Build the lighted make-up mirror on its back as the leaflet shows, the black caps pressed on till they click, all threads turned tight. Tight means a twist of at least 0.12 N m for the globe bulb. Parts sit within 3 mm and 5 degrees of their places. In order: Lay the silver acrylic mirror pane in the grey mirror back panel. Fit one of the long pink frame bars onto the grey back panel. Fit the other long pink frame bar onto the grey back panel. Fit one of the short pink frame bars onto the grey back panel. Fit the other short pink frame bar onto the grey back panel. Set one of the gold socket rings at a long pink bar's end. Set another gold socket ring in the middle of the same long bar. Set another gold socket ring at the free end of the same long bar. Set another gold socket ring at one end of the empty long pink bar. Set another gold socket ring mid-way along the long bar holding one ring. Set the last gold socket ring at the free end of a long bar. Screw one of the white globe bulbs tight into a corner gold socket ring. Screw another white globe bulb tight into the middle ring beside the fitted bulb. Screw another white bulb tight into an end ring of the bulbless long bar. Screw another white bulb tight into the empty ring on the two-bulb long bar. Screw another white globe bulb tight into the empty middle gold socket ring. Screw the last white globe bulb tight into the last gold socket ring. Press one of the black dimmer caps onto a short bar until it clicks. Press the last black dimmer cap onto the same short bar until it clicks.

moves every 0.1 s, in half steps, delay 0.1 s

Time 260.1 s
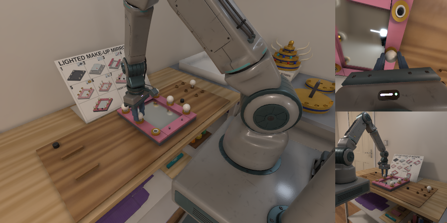C536 R471612403500600501436501423033e495481358

R500500500498618500500
R500500500498618502500
R500500502498616502500e474520465
R500500502498616502500
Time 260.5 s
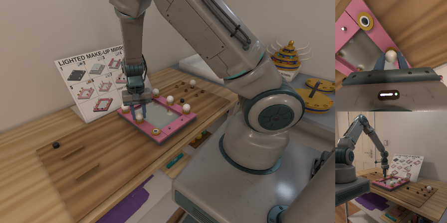C536 R471612403501600500401501485033e491484352

R500500502500618502500
R500500502500618500500
R500500502500618500500
R500500502500618500500e473530461
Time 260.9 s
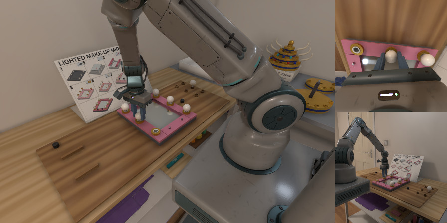C536 R471612403500600499422501563033e485489345

R500500502500618500500
R500500502500618500500
R500500502500618500500
R500500502500618500500e478534466
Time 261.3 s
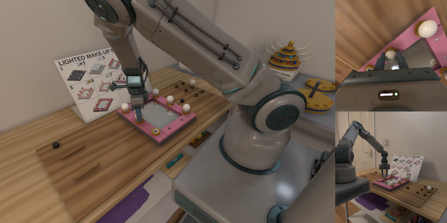C536 R471613403500600500493500600033e480495338

R500500500500620500500
R500500500498620500500
R502500500498606500504e485530479
R502500500500582498500
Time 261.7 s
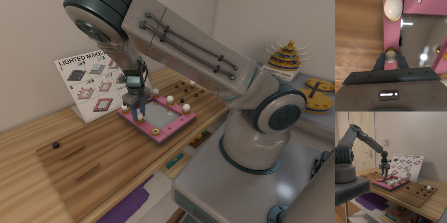C536 R471612403500600500568500573034e477501333

R502500500500556498500
R500500500500538500500
R500500500500524500500
R500500500500512500500
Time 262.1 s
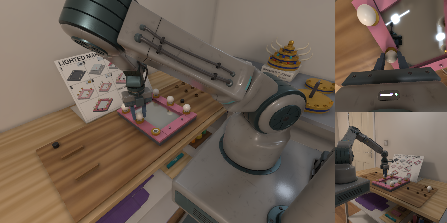C536 R471612403500600500593500536034e475505330

hold
hold
R500500500500502500515
hold
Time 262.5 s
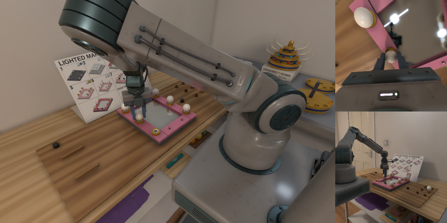C536 R471612403500600500594500533033e475505330

hold
hold
R502490500
R502474500
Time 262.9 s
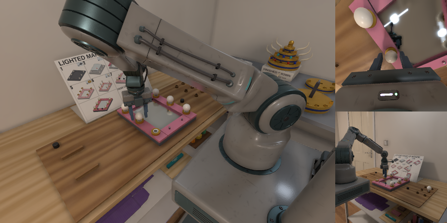C536 R471612403500600500595500532048e475505330

R500462500
R500462500
R500472500
R500486500
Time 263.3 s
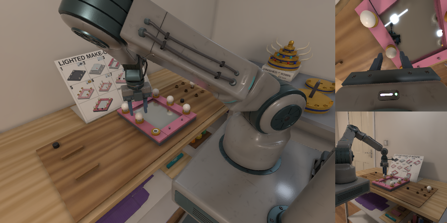C536 R471605403500600500595500532048e477500328

hold
hold
hold
R511482512500472500500e506488509
R523468530500442500500
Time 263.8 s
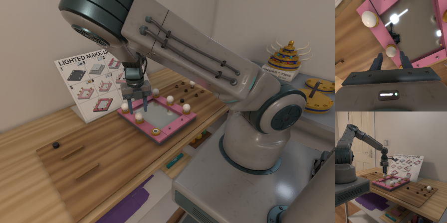C536 R471604403500600500594500533048e478499328

R541472554500416500500
R555490574500402500500
R564498584500394500500
R567498587502392502500e529474600
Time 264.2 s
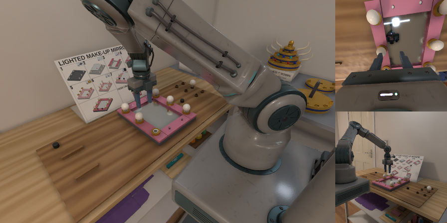C536 R480600415500600500559500581048e483492344

R566498586502392502500e532480597
R564500586502392500500e538482598
R564500586502392500500e546484596
R566498586502392500500
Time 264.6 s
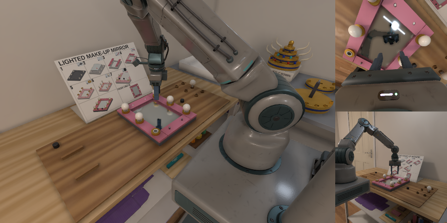C536 R493600432500600500487500599048e491488364

R566500584502392500500
R564500586500392500500
R564500586500392500500
R566498586502392500500
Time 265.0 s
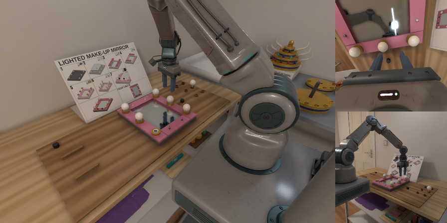C536 R507600450500600499423500563048e502487382

R566498584502392500500
R564498586502392500500e559514571
R564500586502392500500
R564500584502392500500
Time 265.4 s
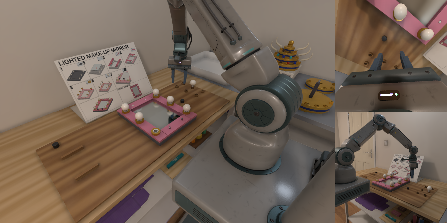C536 R519600465500600500400500502048e512489394

R566500584502392500500
R566500584502392500500
R561506579502394500500
R553514570502400500500
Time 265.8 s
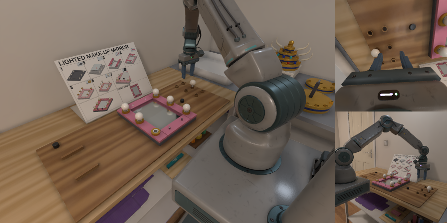C536 R532600482500600500426500433048e527494407

R538532549502416500500e540542542
R523544530500438500500
R509538512500462500500
R503522505502482500500
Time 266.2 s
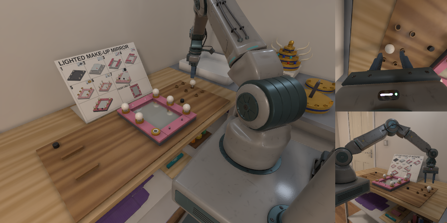C536 R540606492500600499476499403048e536502417

R500510500502494500500
hold
hold
R500500500500500500500
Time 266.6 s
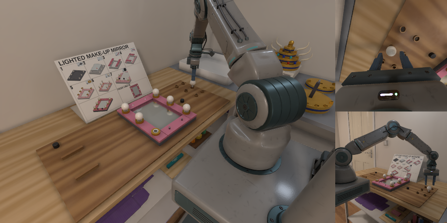C536 R541609493500600500485500401048e537504418

hold
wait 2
R500522498
R498544498
R498550498
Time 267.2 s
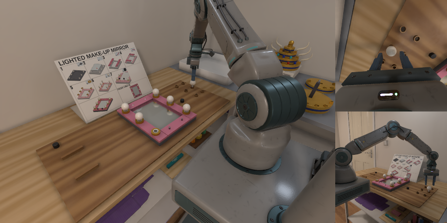C536 R541612493500600500485500401048e537506419

R498534502
R500516500
R500506500
hold
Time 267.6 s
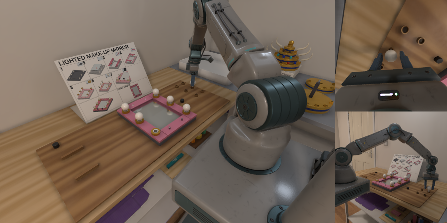C536 R541618493500600500485500401048e537509420

R500500500500498500483
hold
hold
hold
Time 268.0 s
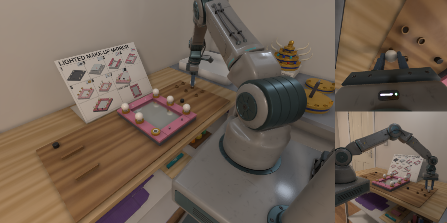C536 R541618493500600500486500401034e537509420

R502500500500502500497
hold
hold
R500500500
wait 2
R500466500500492500500
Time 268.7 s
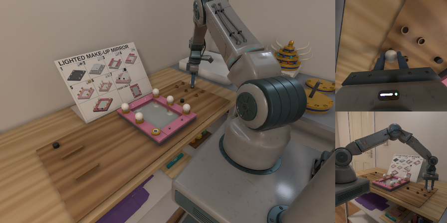C536 R541618493500600500485500401034e537509420

R500430500502484500500
R497404495502474500500
R495406487500466500500
R488424476498462500500
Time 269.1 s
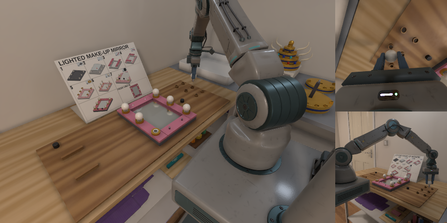C536 R540602492500600500501500400034e539499415

R484448465500462500500
R476474450500462500500
R473486443500460500500
R471494437500460498500
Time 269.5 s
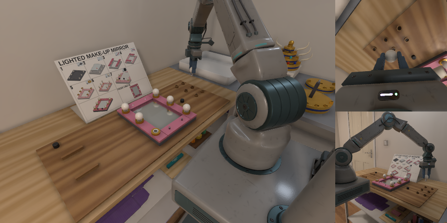C536 R536594483500600500528500404034e539489408

R469498433500460498500e489462461
R466500430500460500500e489464461
R468500429500460500500
R470500429500460500500
